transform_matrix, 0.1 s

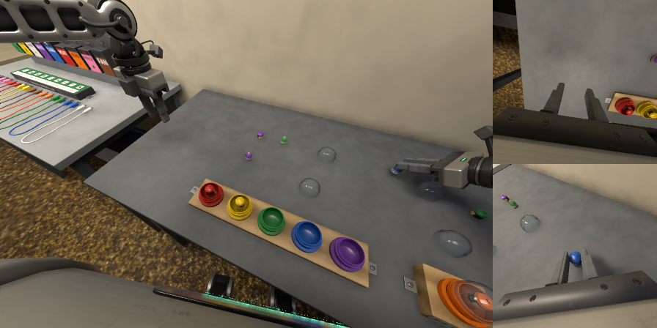R 500 -396 55, 60 48 -64, 62 -78 0, 22. L 470 330 156, 0 0 -100, -30 -95 0, 40. Base. Head 10 51. Camera 116 13 430, 62 11 -77, 18 -98 0
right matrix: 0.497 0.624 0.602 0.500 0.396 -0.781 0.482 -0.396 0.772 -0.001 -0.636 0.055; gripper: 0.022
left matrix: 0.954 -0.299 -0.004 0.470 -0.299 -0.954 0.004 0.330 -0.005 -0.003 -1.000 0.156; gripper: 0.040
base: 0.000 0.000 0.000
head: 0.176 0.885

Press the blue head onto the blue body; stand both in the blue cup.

right matrix: 0.453 0.703 0.548 0.479 0.447 -0.711 0.543 -0.370 0.771 -0.001 -0.636 0.088; gripper: 0.000
left matrix: 0.954 -0.299 -0.003 0.470 -0.299 -0.954 0.003 0.330 -0.004 -0.002 -1.000 0.157
head: 0.173 0.883
